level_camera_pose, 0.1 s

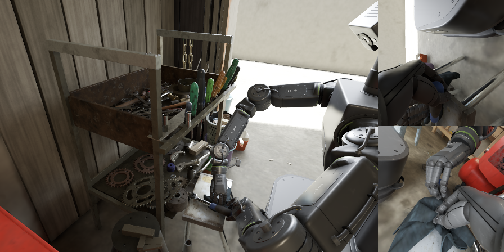R 158 668 594, 9 99 -8, -13 -7 -99, 0, tips 13 33 105, 18 44 106, 4 41 105, -10 38 102, -24 40 92. L 179 668 533, -48 82 32, -68 -12 -73, 7, tips 15 -27 105, 17 -47 105, 3 -47 106, -10 -53 102, -23 -52 92. Camera 921, 2 48 88, 100 -4 0
R540667399509599492487493401000t500500500i500500500m500500500r500500500l500500500 L545667383452582532432488427007t500500500i500500500m500500500r500500500l500500500

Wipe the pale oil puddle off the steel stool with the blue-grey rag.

R541668398509599492487493401000t505535480i498480490m500492496 L545667383452582532432488427005t498498500l500501500
